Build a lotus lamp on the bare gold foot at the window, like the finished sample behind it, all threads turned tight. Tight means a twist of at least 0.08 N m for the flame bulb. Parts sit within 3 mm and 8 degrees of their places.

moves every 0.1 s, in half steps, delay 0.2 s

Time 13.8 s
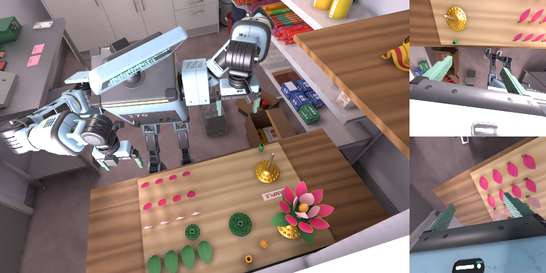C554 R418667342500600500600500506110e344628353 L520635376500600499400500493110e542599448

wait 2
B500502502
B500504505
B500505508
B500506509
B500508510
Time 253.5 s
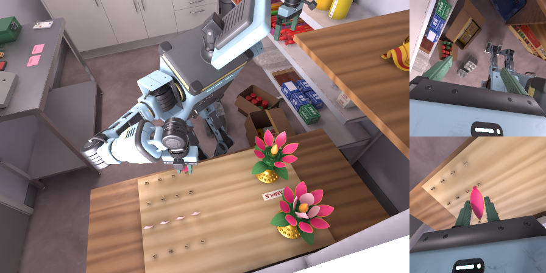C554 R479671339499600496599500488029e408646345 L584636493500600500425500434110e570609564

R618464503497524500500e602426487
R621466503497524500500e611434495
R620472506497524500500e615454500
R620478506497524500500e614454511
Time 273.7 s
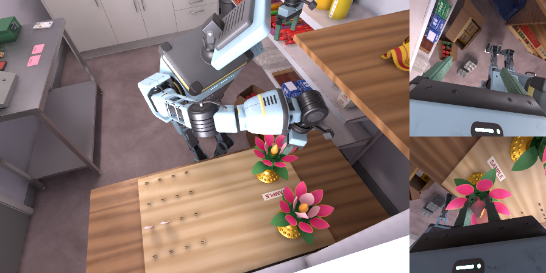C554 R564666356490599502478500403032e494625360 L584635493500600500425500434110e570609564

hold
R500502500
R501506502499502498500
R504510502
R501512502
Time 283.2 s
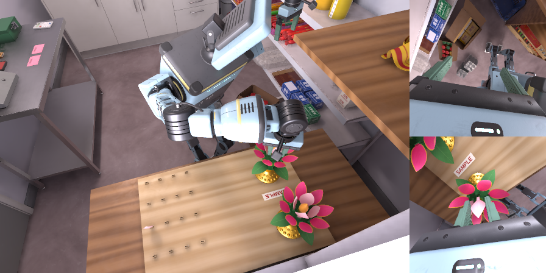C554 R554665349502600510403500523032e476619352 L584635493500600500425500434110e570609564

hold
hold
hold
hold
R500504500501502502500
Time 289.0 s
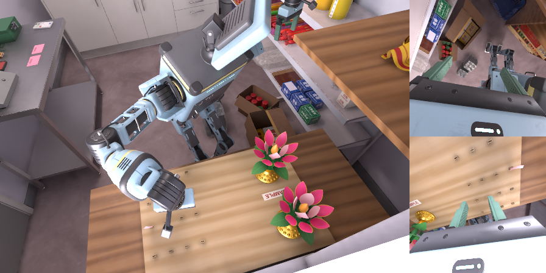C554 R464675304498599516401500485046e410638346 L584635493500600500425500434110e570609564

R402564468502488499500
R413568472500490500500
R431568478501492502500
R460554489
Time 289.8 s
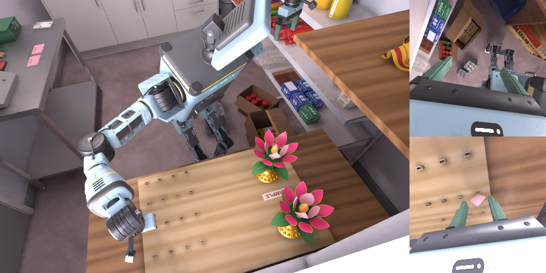C554 R436698296496598517404500474046e397650351 L584635493500600500425500434110e570609564

hold
hold
R501518504
R499536508
R499542508
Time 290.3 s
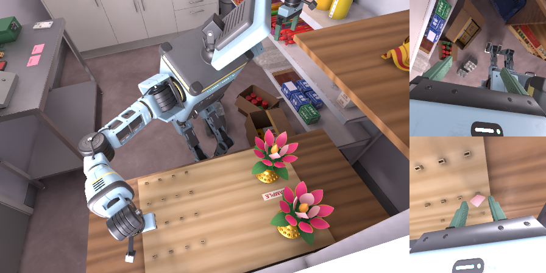C554 R436699297495598517404500474046e396651351 L584635493500600500425500434110e570609564

R499534506
R498520504
hold
hold
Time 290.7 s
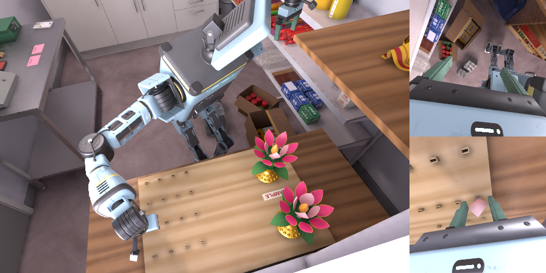C554 R436707298495598517404500474046e395653352 L584635493500600500425500434110e570609564

R502500499500498500500
hold
R500500500
R498500501500500500483
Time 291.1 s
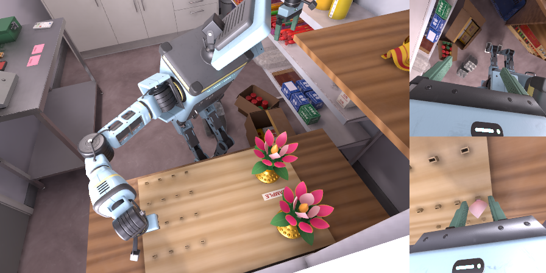C554 R436707298495598517404500473046e395653352 L584635493500600500425500434110e570609564

hold
hold
hold
hold
hold
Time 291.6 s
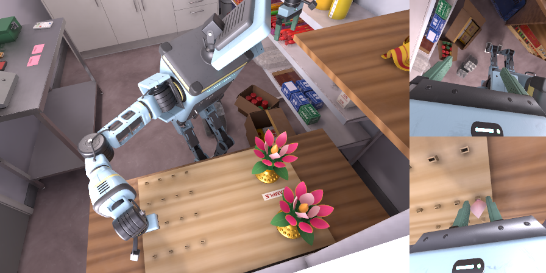C554 R436707298495598517404500473033e395653352 L584635493500600500425500434110e570609564

hold
R502482499
R502466499
R500462500
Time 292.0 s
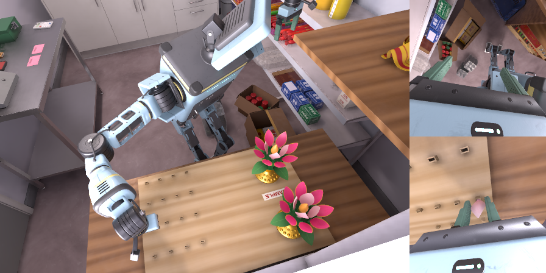C554 R436705298495598517404500473032e395652352 L584635493500600500425500434110e570609564

R501464507
R518462532
R536460561
R554454583
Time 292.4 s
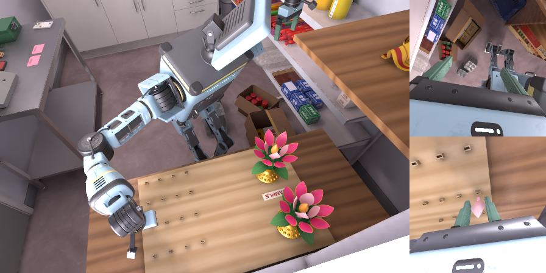C554 R438697301495598517404500473032e394652353 L584635493500600500425500434110e570609564

R564450595
R568450597500496500500
R572450596500486500500
R574452595500462500500e526468484
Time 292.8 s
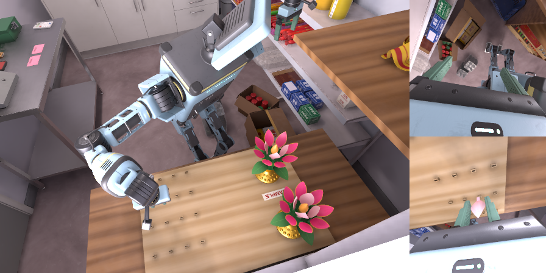C554 R451686321495599516404500472032e392651354 L584635493500600500425500434110e570609563

R575454593500438500500e541454477
R580454592502426499500
R582456588502424499500
R585458586502424499500
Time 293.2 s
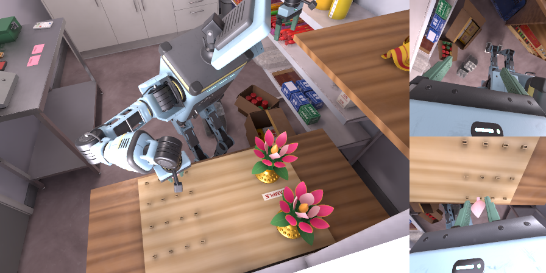C554 R468676341490599512423499436032e401642349 L584635493500600500425500434110e570609564

R589458585502426499500e594434476
R595460583502424499500e604430483
R598462577500424497500e615438490
R605466572502424499500e623446496
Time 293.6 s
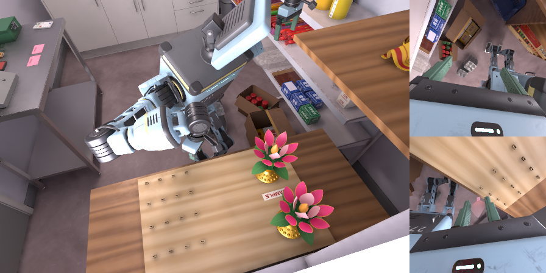C554 R487666359486599504469499405032e421629344 L584635493500600500425500434110e570609564

R610470566502424499500e626448509
R616472558503422497500e625456518
R619474548503422497500e624472523
R624482533503422497500e623490525
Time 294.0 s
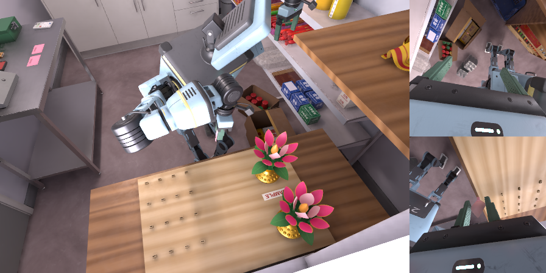C554 R511659374487599496528500404032e448617346 L584635493500600500425500434110e570609564

R631488515502420496500e618504528
R633496493502420496500e605514528
R628506474503424497500e589514531
R609522453502432499500
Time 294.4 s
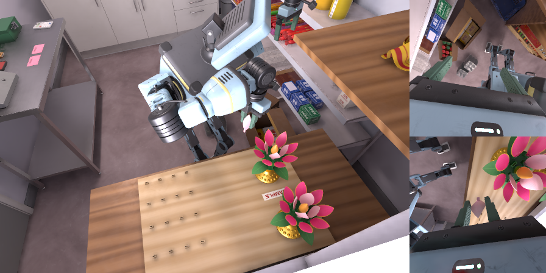C554 R538656377492599491577500437032e474617352 L584635493500600500425500434110e570609564

R585538439500444497500
R551546449500462497500
R521542468499480498500
R505526483499492498500
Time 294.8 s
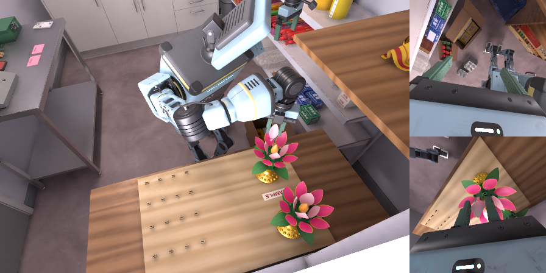C554 R557663368497599490596501474032e486624355 L584635493500600500425500434110e570609564

R499510493
R500502497500500500500
hold
hold
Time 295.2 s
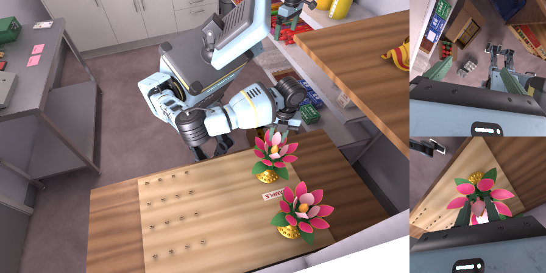C554 R557666366497599490597500477032e485626353 L584635493500600500425500434110e570609564

R499500498
hold
hold
hold
R501504502502502499500
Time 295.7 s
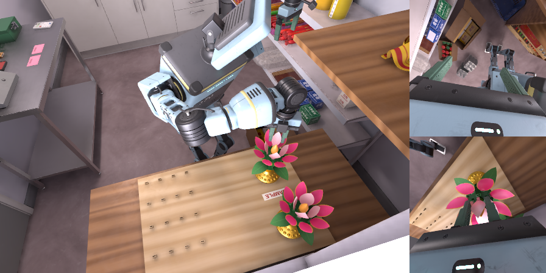C554 R557666365497599490597500477032e485626353 L584635493500600500425500434110e570609564

R501508504502504496500
R500510503
R499510498
R499510496
R499510496
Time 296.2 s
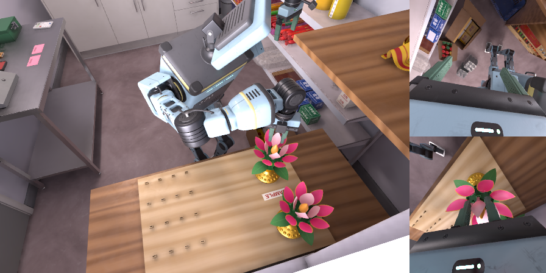C554 R557668366499600491597499476032e485627352 L584635493500600500425500434110e570609564

R500510497
R500510500
R501510502
R501508502
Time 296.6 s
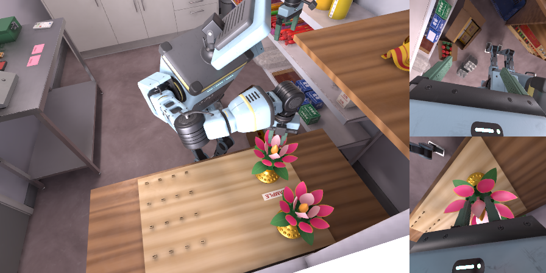C554 R557670365499600491597499476032e484628352 L584635493500600500425500434110e570609564

R500506500
hold
hold
hold
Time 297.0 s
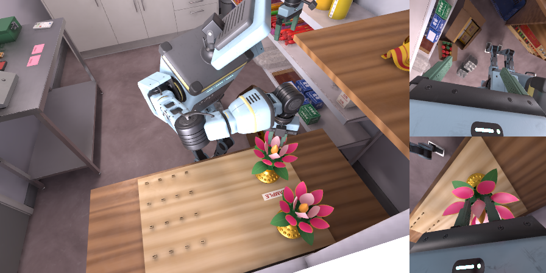C554 R557672365499600491597499476032e484629352 L584635493500600500425500434110e570609564

R500500500500502500514
hold
hold
hold
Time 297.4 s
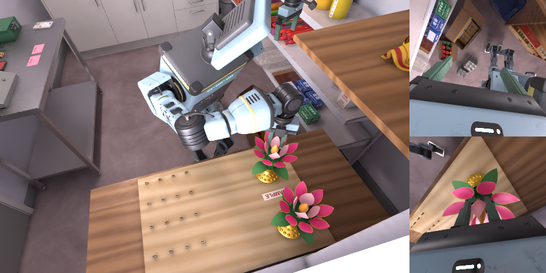C554 R557672365499600491597499475040e484629352 L584635493500600500425500434110e570609564

hold
R501492504
R502478509
R502470522500498500500
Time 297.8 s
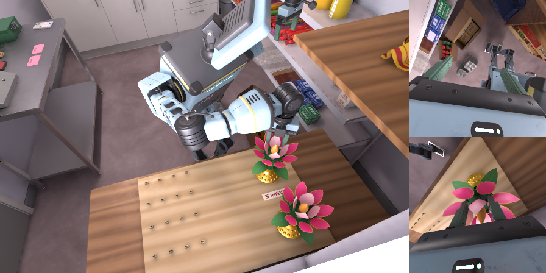C554 R557671366499600491597499475046e485628352 L584635493500600500425500434110e570609564

R502470537
R488460543500494500500
R466444538503486500524
R440448505506476501500e445468486
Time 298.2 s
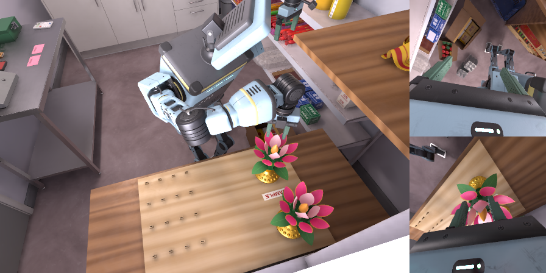C554 R557664373499600491597499477046e486624354 L584635493500600500425500434110e570609564

R417466461506468501500e411472469
R406490434507464502500e398500456
R405512430508460501500e400530452
R404516444507462502500e401536459
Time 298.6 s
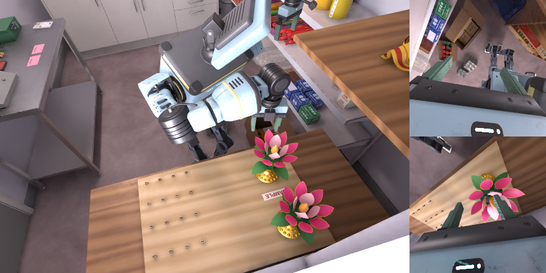C554 R540656367501600495600499500070e469620348 L584635493500600500425500434110e570609564

R396502466505468503500e401526472
R398484472504478502500e405516484
R407470462501488502500e417512492
R429470460501494502500e438506499
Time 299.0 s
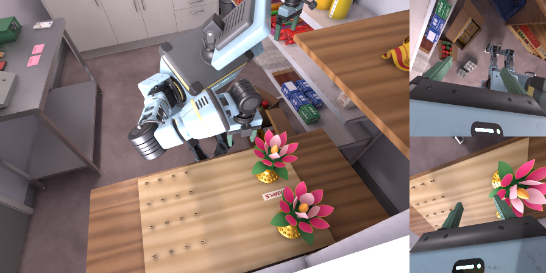C554 R518657357501600499597499524070e447626342 L584635493500600499425500434110e570609564

R452480466e457498504
R477490480500500503500e475488507
R491496492e489488506
R499498498e495492504
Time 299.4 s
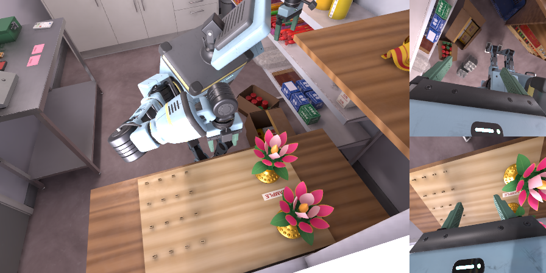C554 R506652350500600500596500527070e436626342 L584635493500600500425500434110e570609564

hold
hold
hold
hold
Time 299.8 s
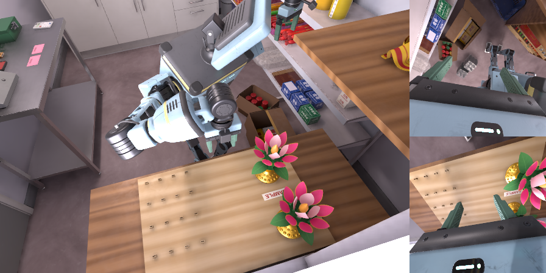C554 R506652350500600500596500527070e435625343 L584635493500600500425500434110e570609564

hold
R500500500
hold
hold
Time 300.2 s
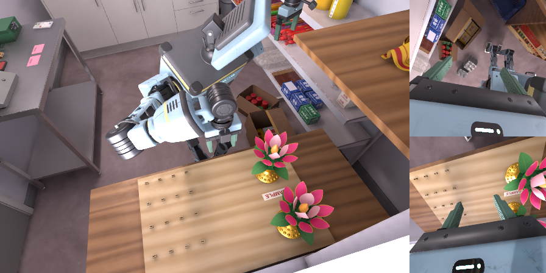C554 R506652350500600500596500527070e435625343 L584635493500600500425500434110e570609564

hold
hold
hold
hold
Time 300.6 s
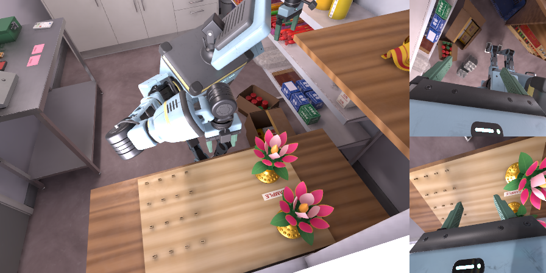C554 R506652350500600500596500527070e435625343 L584635493500600500425500434110e570609564

done
